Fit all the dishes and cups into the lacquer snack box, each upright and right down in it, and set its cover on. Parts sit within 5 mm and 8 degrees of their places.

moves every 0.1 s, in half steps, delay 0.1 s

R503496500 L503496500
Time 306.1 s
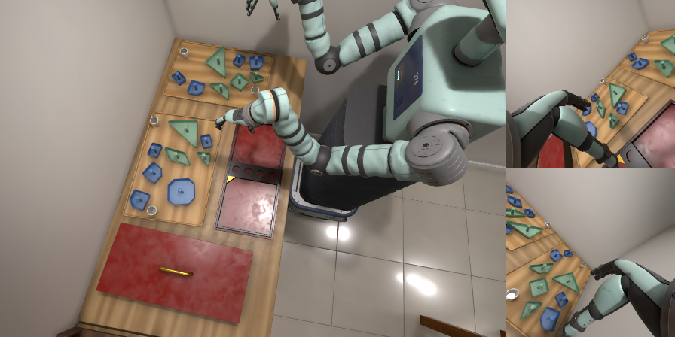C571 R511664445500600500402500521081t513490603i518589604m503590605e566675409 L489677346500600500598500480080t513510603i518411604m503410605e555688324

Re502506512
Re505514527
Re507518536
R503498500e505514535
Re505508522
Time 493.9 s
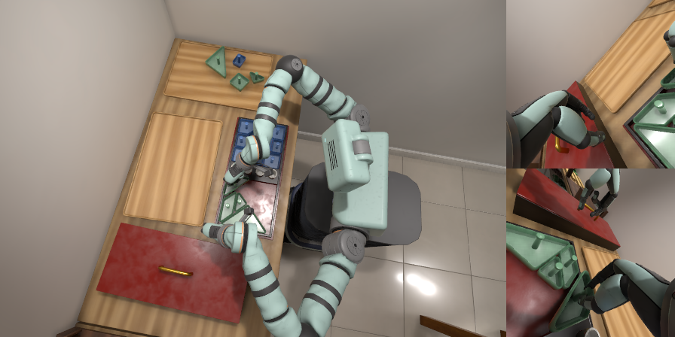C571 R486726316500600500414500449003t513528604i513548605m506538554e533674398 L472712272500600500598500481014t512479605i513442605m505463562e531680203

hold
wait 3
R503496503
hold
R503496503
hold
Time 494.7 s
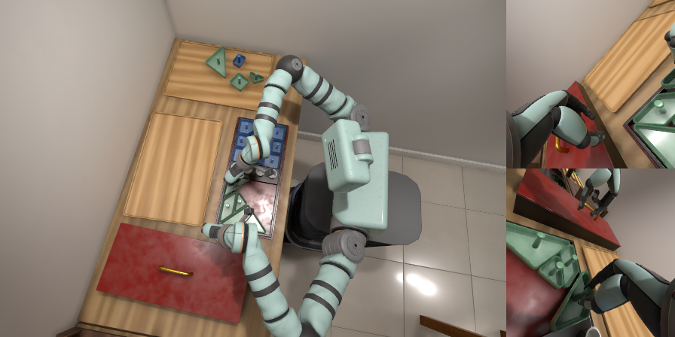C571 R486726317500600500414500449003t513528604i513548605m506538554e533674398 L472712272500600500598500481014t512479605i513442605m505463562e531680203

hold
R503500500503500503500
R503506500
R504512502501498502500
R504518502
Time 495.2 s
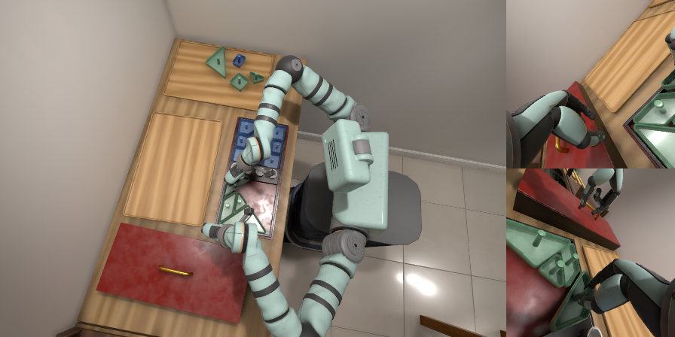C571 R486728316499600501414499448003t513528604i513548605m506538554e533675398 L472712272500600500598500481014t512479605i513442605m505463562e531680203

R504520502
R503518500
R503514500
R503510503
hold
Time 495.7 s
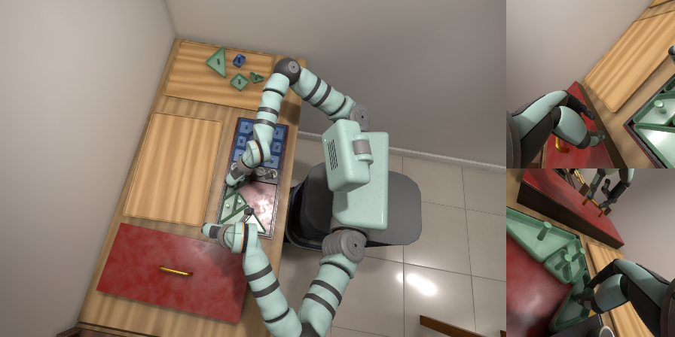C571 R486733316499600501415499448002t513528604i513549605m506538554e531677398 L472712272500600500598500481014t512479605i513442605m505463562e531680203

R501498502
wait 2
Rt500505499i501495499
Rt500502500i500498500
Rt500499500i500501500
Rt500499500i500501500
Rt500498500i500502500
Rt500498500i499503500
Rt500494500i499507500m500500501
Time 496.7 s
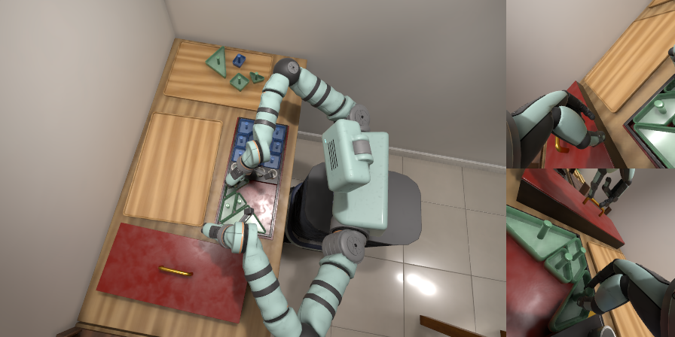C571 R486733316499600501415499448006t513525605i513551606m506538554e531677398 L472712272500600500598500481014t512479605i513442605m505463562e531680203

Rt500495500m500499504
Rt500497500i500505500m500500504
Rm499501504
Rm499501503
hold
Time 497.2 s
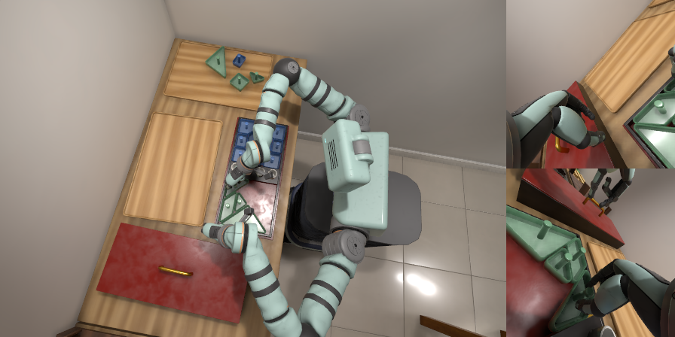C571 R486733316499600501415499448014t513521605i513558606m505538560e531677398 L472712272500600500598500481014t512479605i513442605m505463562e531680203

hold
R504488502m500500501
R504474505
R502460514m500500501
R503454529
R506468557500502500500
